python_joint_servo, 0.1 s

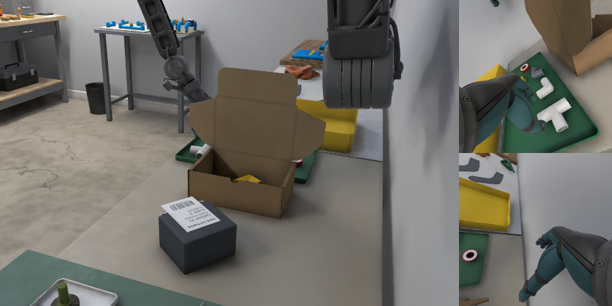R joints 3 8 -36 116 -7 -89 33, 422 -41 1106, -13 1 -99, 99 7 -13, 96, tips 15 -12 123, 21 106 124, 4 106 125, -13 107 122. L joints 18 70 -93 92 -122 -12 165, 219 356 866, -1 0 -100, -65 76 1, 31, tips 16 -15 124, 15 -79 126, 6 -44 74, -10 -40 66. Torso joints 649. Base. Camera -412 -654 1330, 53 75 -40, 82 -57 4
right.servo_j([0.059, 0.134, -0.624, 2.018, -0.117, -1.545, 0.572])
right.gripper.move(0.096)
right.move_thumb(0.015, -0.012, 0.123)
right.move_index(0.021, 0.106, 0.124)
right.move_middle(0.004, 0.106, 0.125)
right.move_ring(-0.013, 0.107, 0.122)
left.servo_j([0.307, 1.228, -1.623, 1.600, -2.123, -0.203, 2.876])
left.gripper.move(0.031)
left.move_thumb(0.016, -0.015, 0.124)
left.move_index(0.015, -0.079, 0.126)
left.move_middle(0.006, -0.044, 0.074)
left.move_ring(-0.010, -0.040, 0.066)
torso.move(0.649)
base.move(0.000, 0.000, 0.000)

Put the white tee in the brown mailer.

left.servo_j([0.357, 1.165, -1.709, 1.505, -2.140, -0.260, 2.909])
left.gripper.move(0.026)
left.move_thumb(0.015, -0.019, 0.124)
left.move_index(0.015, -0.074, 0.126)
